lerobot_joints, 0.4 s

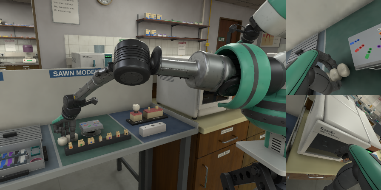R joints 118 34 -76 120 -97 101 -96, 392 -30 333, 0 0 -100, 100 0 0, 96, tips 15 -12 123, 21 106 124, 4 106 125, -13 107 122, -28 104 102. L joints 43 104 -76 72 111 -22 8, 317 766 22, 1 -1 -100, -75 -67 0, 28, tips 15 -24 125, 24 -67 126, 6 -68 126, -10 -40 66, -21 -39 60. Torso joints 275. Base. Camera -468 551 411, 96 -14 -24, -14 -99 2
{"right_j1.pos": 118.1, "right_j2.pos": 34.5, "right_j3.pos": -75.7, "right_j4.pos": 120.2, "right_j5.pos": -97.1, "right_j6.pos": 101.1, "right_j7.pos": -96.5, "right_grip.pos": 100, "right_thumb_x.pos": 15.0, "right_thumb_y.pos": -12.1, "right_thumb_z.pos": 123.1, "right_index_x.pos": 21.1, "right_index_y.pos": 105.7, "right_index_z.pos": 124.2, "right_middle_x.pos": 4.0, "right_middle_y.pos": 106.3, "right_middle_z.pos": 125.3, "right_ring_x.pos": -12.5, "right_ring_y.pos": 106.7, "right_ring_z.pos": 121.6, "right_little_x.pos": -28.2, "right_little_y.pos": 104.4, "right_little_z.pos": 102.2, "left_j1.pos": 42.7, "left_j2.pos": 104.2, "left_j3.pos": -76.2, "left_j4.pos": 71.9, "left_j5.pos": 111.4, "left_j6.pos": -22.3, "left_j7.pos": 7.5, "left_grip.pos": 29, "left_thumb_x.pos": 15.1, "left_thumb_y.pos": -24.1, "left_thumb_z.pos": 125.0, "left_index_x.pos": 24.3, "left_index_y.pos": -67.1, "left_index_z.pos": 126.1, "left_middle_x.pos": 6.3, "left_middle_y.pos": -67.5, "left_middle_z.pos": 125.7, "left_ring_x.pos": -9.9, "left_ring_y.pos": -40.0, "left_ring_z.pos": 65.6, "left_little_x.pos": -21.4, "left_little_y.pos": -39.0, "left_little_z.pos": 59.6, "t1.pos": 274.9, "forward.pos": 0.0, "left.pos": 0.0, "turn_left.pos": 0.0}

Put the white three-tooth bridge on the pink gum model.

{"right_j1.pos": 118.1, "right_j2.pos": 34.5, "right_j3.pos": -75.7, "right_j4.pos": 120.2, "right_j5.pos": -97.1, "right_j6.pos": 101.1, "right_j7.pos": -96.5, "right_grip.pos": 100, "right_thumb_x.pos": 14.9, "right_thumb_y.pos": -12.0, "right_thumb_z.pos": 123.1, "right_index_x.pos": 21.1, "right_index_y.pos": 105.6, "right_index_z.pos": 124.3, "right_middle_x.pos": 3.9, "right_middle_y.pos": 106.3, "right_middle_z.pos": 125.3, "right_ring_x.pos": -12.6, "right_ring_y.pos": 106.7, "right_ring_z.pos": 121.6, "right_little_x.pos": -28.2, "right_little_y.pos": 104.3, "right_little_z.pos": 102.2, "left_j1.pos": 42.7, "left_j2.pos": 104.4, "left_j3.pos": -76.0, "left_j4.pos": 72.0, "left_j5.pos": 111.3, "left_j6.pos": -22.5, "left_j7.pos": 7.6, "left_grip.pos": 12, "left_thumb_x.pos": 16.1, "left_thumb_y.pos": -40.8, "left_thumb_z.pos": 120.5, "left_index_x.pos": 23.2, "left_index_y.pos": -58.0, "left_index_z.pos": 122.9, "left_middle_x.pos": 6.3, "left_middle_y.pos": -60.6, "left_middle_z.pos": 123.1, "left_ring_x.pos": -9.9, "left_ring_y.pos": -40.0, "left_ring_z.pos": 62.6, "left_little_x.pos": -20.4, "left_little_y.pos": -39.0, "left_little_z.pos": 56.6, "t1.pos": 274.9, "forward.pos": 0.0, "left.pos": -0.1, "turn_left.pos": 0.0}
